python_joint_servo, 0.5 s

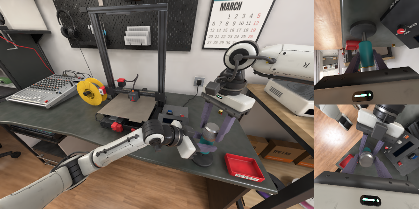R joints 113 28 -99 92 -70 92 -66, 468 -113 900, 0 0 -100, 79 62 0, 62. L joints 42 19 -53 114 45 -57 6, 472 -122 830, 40 -78 -48, 89 45 0, 47. Torso joints 212. Base. Camera 157 20 1201, 81 19 -55, 22 -97 0
right.servo_j([1.973, 0.488, -1.729, 1.598, -1.217, 1.600, -1.151])
right.gripper.move(0.062)
left.servo_j([0.741, 0.335, -0.933, 1.982, 0.777, -0.993, 0.112])
left.gripper.move(0.047)
torso.move(0.212)
base.move(0.000, 0.000, 0.000)

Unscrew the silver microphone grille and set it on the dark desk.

right.servo_j([2.066, 0.467, -1.859, 1.593, -1.130, 1.521, -0.095])
left.servo_j([0.742, 0.336, -0.933, 1.982, 0.781, -0.993, 0.109])
left.gripper.move(0.034)
